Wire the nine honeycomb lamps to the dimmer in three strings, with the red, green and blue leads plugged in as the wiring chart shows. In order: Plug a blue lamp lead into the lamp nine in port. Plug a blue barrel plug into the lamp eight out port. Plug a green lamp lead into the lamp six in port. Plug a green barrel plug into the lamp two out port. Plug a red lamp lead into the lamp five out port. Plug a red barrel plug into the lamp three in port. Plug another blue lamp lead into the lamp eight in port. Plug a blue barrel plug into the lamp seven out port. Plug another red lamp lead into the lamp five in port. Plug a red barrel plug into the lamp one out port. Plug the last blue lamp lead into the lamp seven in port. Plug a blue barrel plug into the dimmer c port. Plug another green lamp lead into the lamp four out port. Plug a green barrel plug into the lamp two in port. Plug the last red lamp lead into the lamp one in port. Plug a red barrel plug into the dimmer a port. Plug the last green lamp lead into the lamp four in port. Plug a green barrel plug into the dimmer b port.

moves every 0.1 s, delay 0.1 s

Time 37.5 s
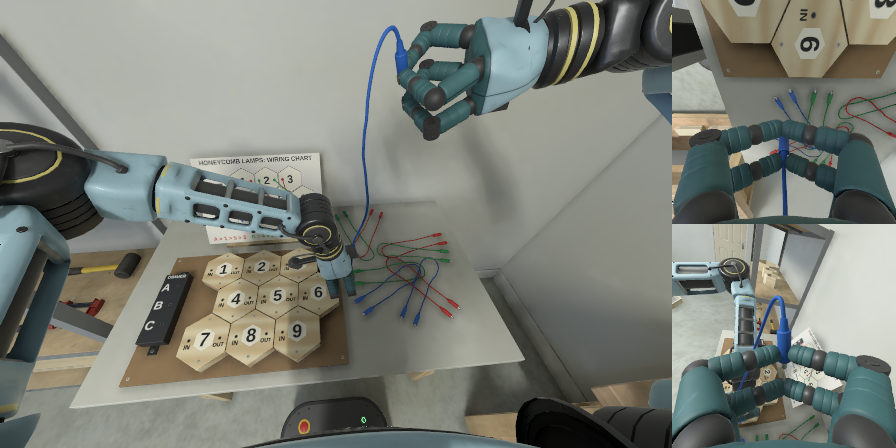C549 R514524321407530521512470595005t519490608i519511608m481505607r481495607e616548270 L503622313525597503491500600000t519504610i519494610m481491608r481509608e422537294 E495548

hold
hold
hold
hold
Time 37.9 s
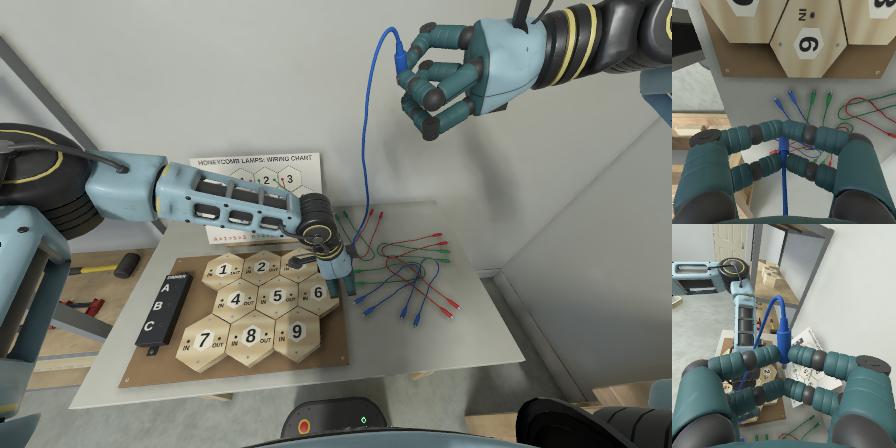C549 R514525321407530521512470595005t519490608i519511608m481505607r481495607e616548269 L503622313525597502491500600000t519504610i519494610m481491608r481509608e422537293 E495548

hold
R499510500 L490498497500494500500
R501522500 L478496493499488501500
R505541502 L460494484499481502500
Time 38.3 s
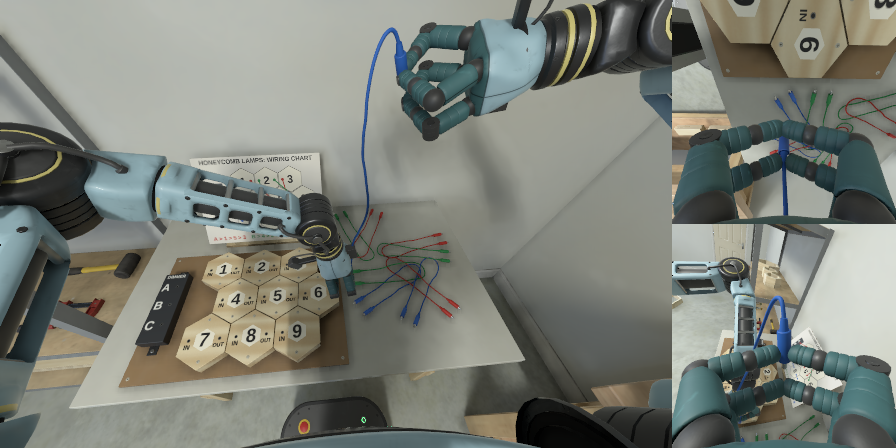C549 R514526322407530521512470595005t519490608i519511608m481505607r481495607e617549268 L501622313525597503488500599000t519504610i519494610m481491608r481509608e420536292 E495548

R509557504500500500500 L445495474499476502500
R513568507 L436499467499473502500
R515572509500500500500 L433506463499473501500
R517574510 L436517462499473501500e444511467
